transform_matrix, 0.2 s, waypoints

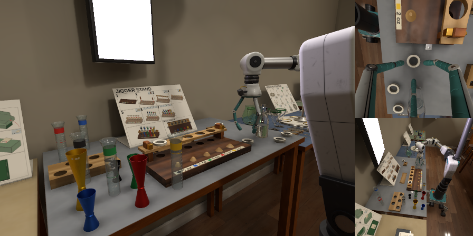R 451 -188 70, 0 0 -100, 94 -34 0, 64, tips 0 -38 200, 33 19 199, -34 19 199. Base. Camera -118 486 308, 86 -46 -21, -48 -88 -3
matrix: 0.343 0.939 -0.004 0.451 0.939 -0.343 0.003 -0.188 0.001 -0.004 -1.000 0.070; gripper: 0.064; thumb: 0.000 -0.038 0.200; index: 0.033 0.019 0.199; middle: -0.034 0.019 0.199
base: 0.000 0.000 0.000

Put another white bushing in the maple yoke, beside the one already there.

matrix: 0.342 0.940 0.000 0.449 0.940 -0.342 0.003 -0.184 0.003 -0.001 -1.000 0.054; thumb: 0.000 -0.038 0.199
base: 0.000 0.000 0.001
